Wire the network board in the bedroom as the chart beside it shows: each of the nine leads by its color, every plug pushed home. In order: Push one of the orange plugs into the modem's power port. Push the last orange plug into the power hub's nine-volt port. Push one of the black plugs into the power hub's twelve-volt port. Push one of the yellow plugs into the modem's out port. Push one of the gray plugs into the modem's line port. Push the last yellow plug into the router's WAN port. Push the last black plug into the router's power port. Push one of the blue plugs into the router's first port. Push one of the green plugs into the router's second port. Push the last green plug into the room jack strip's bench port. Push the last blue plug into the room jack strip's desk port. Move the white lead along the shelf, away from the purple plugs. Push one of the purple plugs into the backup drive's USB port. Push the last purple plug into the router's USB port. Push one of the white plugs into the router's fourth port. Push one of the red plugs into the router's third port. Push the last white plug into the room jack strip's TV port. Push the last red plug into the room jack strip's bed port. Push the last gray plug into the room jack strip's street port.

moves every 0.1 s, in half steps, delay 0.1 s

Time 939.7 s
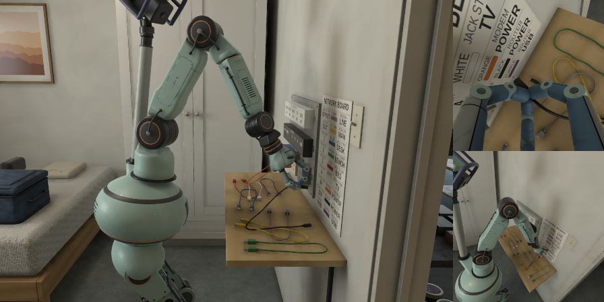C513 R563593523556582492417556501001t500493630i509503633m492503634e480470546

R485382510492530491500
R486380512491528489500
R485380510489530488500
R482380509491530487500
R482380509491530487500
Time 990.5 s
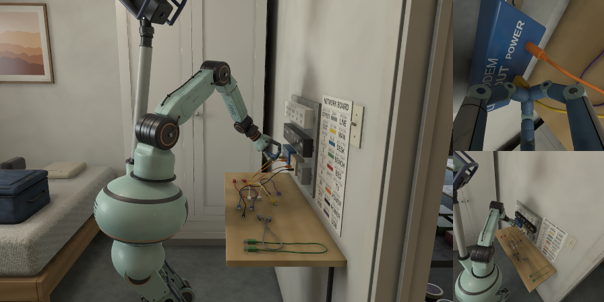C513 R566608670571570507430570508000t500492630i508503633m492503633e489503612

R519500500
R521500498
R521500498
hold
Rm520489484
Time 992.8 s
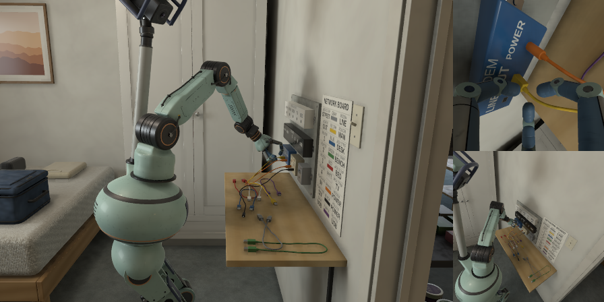C513 R566608670571570507430571508028t500478633i519511632m481511632e489503612

hold
R497500499
R487492499
R469476497
R453456483499496503500
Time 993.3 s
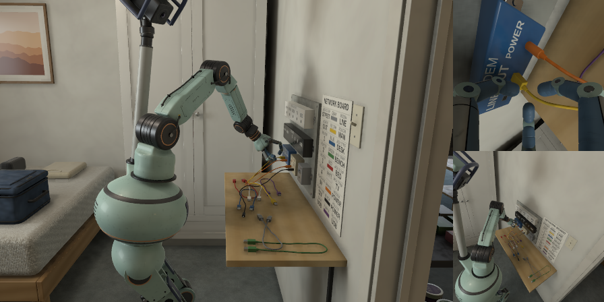C513 R564607670571570507430571508029t500478632i519511633m481511633e489503612

R443436461497488507500
R448430432492478510500
R460436407490472514500
R475450390490468514500
R485468383490466514500
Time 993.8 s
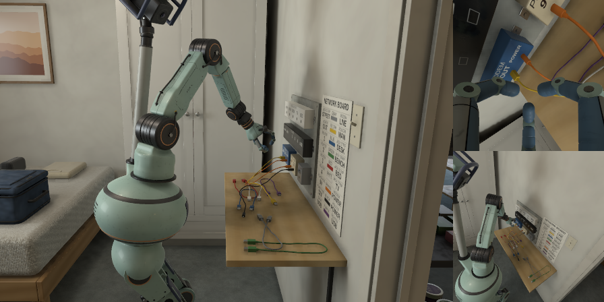C513 R552591654564575516425565492029t500478632i519511633m481511633e480483596

R490486377491466516500
R495498374491468516500
R497508372493468514500
R498516377495470511500
R495524376497472509500
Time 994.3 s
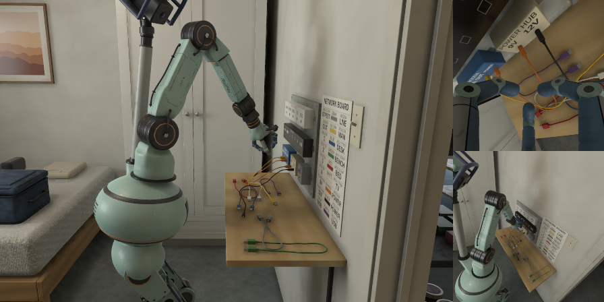C513 R549589621547584528424555464029t500478632i519511633m481511633e475470573

R493526380497474507500
R494528382497474502500
R494532382497474499500
R491538381499474498500
R489544382499472498500
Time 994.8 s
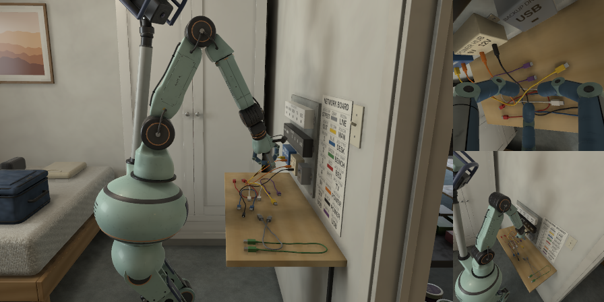C513 R547596589537585537434552445029t500478632i519511633m481511633e477469560

R490548387497472499500
R486556389497472499500
R484562396499472498500
R483566398501474497500
R484568403502476496500
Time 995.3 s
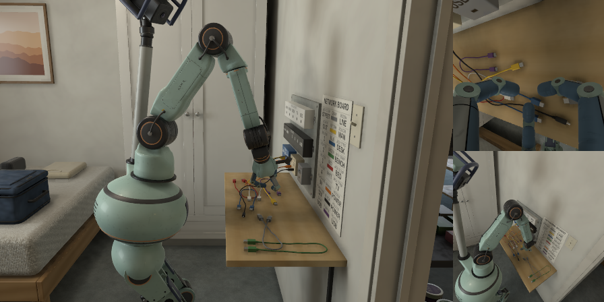C513 R543611560527585546452553430029t500478632i519511633m481511633e492476545

R483570408501476494500
R484562425499480496500
R488548446501486497500
R492530467501492497500
hold
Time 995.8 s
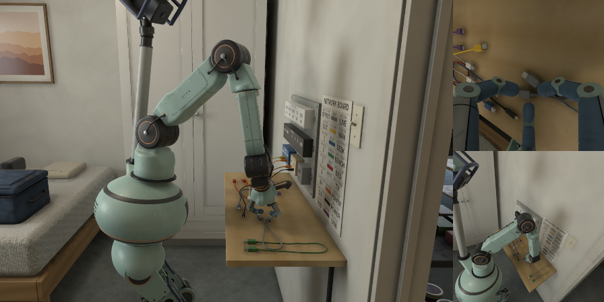C513 R539626540522583552467556424029t500478632i519511633m481511633e504491526

hold
hold
R500500500
R504506502498496501500
R508516509498488501500
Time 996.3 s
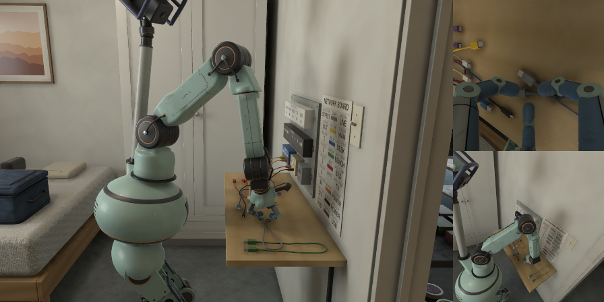C513 R539627539521583552468556424029t500478632i519511633m481511633e505492524

R510526515498486501500
R507532514500492500500
R505532511
R503526508
R501516504
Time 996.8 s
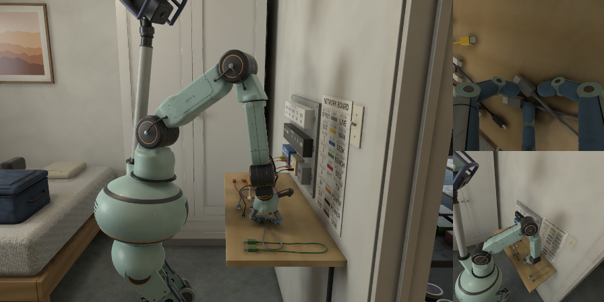C513 R540635542517583553474556421028t500478632i519511633m481511633e510498525

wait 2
Rm498502502
hold
Rm497503503
hold
R501506502t500505500i495498500m502500502
R501510502m503499502
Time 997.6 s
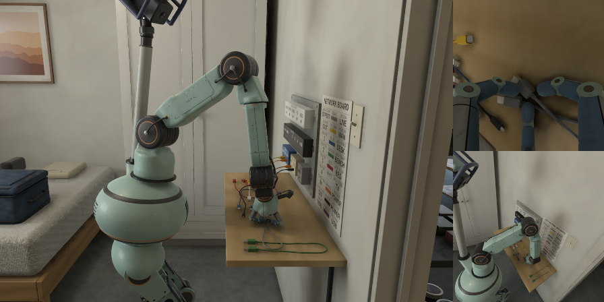C513 R540636542517583553474555421027t500478632i519511633m482510631e511499524

R501514502t500505500
R502512499t500504500i496499500m503500502
R500512500t500504500i496500500m503501502
R500512500t500499500i495500501m504502502
R499514498i495500501m504502502
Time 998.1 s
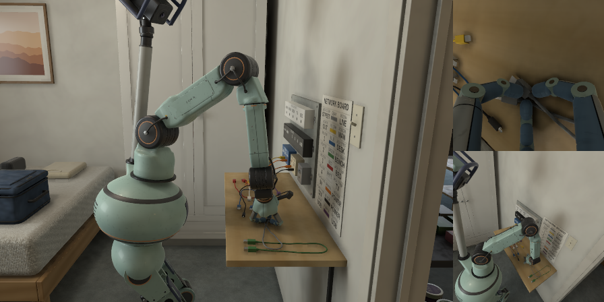C513 R540636542518583553474555421015t500483632i514505632m486504631e511500524

Ri495500501m504501502
Ri494501500m504502502
Ri498503500m505502502
R501510502t500503499i495502498m503503500
R501504502t500505498i493501496m506502498
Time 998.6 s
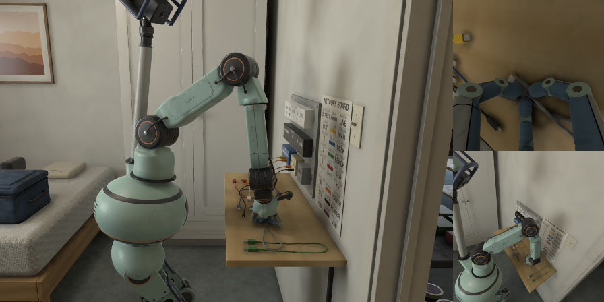C513 R540637541518583553474555421013t500481633i513502633m489501632e511500524

R502494503
R501480502i493500497
R500466500t500502499i495499498m504500498
R498458501t500502499i494498497m505499497
R498460501t500503499m506498497
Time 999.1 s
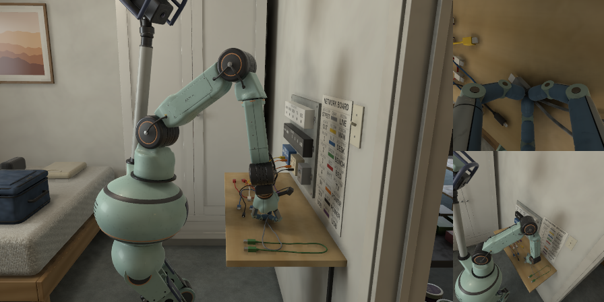C513 R540631542517583553474555421006t500486631i509504631m491504631e509497525

R500472500t500503499i493497496m507498496
R502486499t500503499i492497495m508497495
R502494499t500503499i491496495m508497495
R500498500t500503499i490497494m510497494
Rt500503499i489496494
